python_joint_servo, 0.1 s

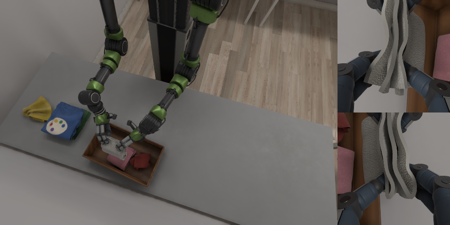R joints -8 6 93 21 -76 -20, 644 -42 1007, 77 53 -35, 41 0 91, 8, tips 0 -9 147, 12 15 148, -12 17 147. L joints -8 6 93 22 -76 -20, 644 45 1007, 77 -53 -34, -40 0 -92, 7, tips 0 9 147, 12 -15 148, -12 -16 147. Torso joints 757. Base. Camera 651 310 1835, -31 -13 -94, -39 92 1
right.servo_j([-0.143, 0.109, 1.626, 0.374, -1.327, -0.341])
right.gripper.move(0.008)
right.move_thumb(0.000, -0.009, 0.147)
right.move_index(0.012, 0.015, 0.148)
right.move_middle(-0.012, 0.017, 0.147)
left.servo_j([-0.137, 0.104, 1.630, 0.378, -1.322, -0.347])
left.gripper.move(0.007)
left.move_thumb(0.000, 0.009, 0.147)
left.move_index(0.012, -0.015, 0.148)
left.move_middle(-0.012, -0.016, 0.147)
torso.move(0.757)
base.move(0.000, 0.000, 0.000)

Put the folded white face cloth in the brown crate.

right.servo_j([-0.133, 0.181, 1.532, 0.378, -1.310, -0.357])
right.gripper.move(0.000)
right.move_thumb(0.000, 0.002, 0.142)
right.move_index(0.012, 0.004, 0.145)
right.move_middle(-0.012, 0.008, 0.145)
left.servo_j([-0.130, 0.176, 1.536, 0.380, -1.304, -0.361])
left.gripper.move(0.000)
left.move_thumb(0.000, -0.006, 0.140)
left.move_index(0.012, -0.002, 0.143)
left.move_middle(-0.012, -0.007, 0.144)
